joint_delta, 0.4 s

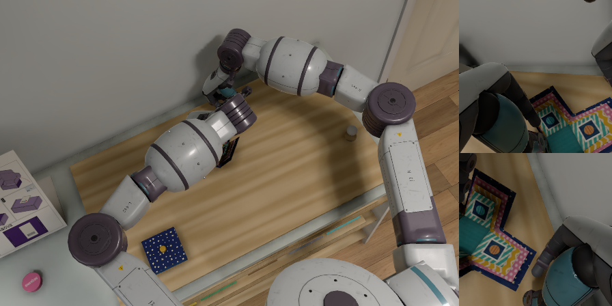R joints 131 27 -94 66 103 -77 -8, 884 -95 62, -33 -20 -92, 60 70 -37, 12, tips 21 35 153, 23 81 154, 9 55 93. L joints 139 24 -96 99 69 -106 117, 785 25 119, 0 0 -100, -68 -73 0, 2, tips 22 -42 153, 24 -75 155, 9 -54 93. Torso joints 288. Base. Camera 124 154 1342, 43 -12 -90, -44 -89 -9

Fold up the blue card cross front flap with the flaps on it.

R497504487520477520527501t500500500i500499500m500500499 L494496443507490556522499t500500500i500499500m500500500 B500500500
